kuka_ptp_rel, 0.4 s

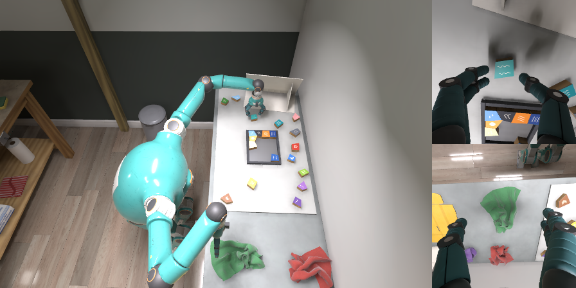R joints 155 106 -88 118 126 -115 -39, 333 -341 260, 0 0 -100, 0 100 0, 126, tips 0 -75 146, 12 74 147, -12 74 147. L joints 118 92 -98 72 -72 85 7, 535 518 66, 0 0 -100, 100 6 0, 51, tips 0 35 145, 12 -33 146, -12 -33 146. Torso joints 391. Base. Camera 368 -735 1412, -4 60 -80, 100 4 -2

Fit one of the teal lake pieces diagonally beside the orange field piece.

L: PTP_REL {A1 -2.90, A2 -0.36, A3 -0.31, A4 0.91, A5 0.20, A6 -3.44, A7 0.34}
L: GRIP(46.1)
L: SET_thumb({thumb_x 0.0, thumb_y -3.8, thumb_z 0.0})
L: SET_index({index_x 0.0, index_y 3.7, index_z 0.0})
L: SET_middle({middle_x 0.0, middle_y 4.2, middle_z 0.0})
